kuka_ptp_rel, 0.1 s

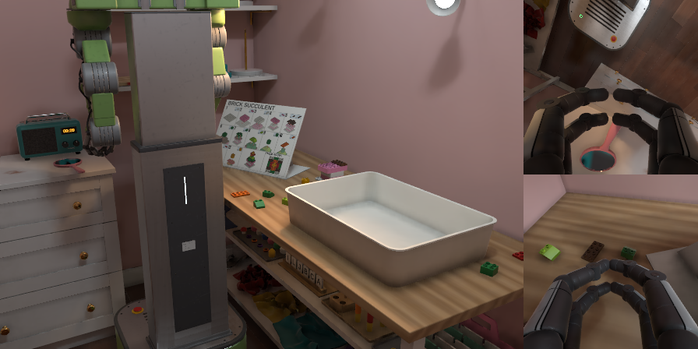R joints -7 -11 39 63 94 103 -37, 507 -347 75, 18 -79 -59, -97 -24 1, 0, tips 18 -7 145, 18 5 144, -18 5 144, -18 -7 144. L joints -5 -49 46 118 115 153 61, 271 181 119, 0 0 -100, -51 86 0, 4, tips 18 10 131, 18 -11 130, -18 -10 131, -18 10 131. Torso joints 729. Base. Camera -1651 483 627, 85 -44 -30, -46 -89 -1

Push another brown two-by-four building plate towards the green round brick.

R: PTP_REL {A1 2.99, A2 3.08, A3 -1.49, A4 -2.10, A5 2.06, A6 -4.23, A7 -0.02}
R: SET_thumb({thumb_x 0.0, thumb_y 1.1, thumb_z 0.5})
R: SET_index({index_x 0.0, index_y -1.3, index_z 0.2})
R: SET_middle({middle_x 0.0, middle_y -2.8, middle_z -0.5})
R: SET_ring({ring_x 0.0, ring_y 2.3, ring_z -0.5})
L: GRIP(4.6)
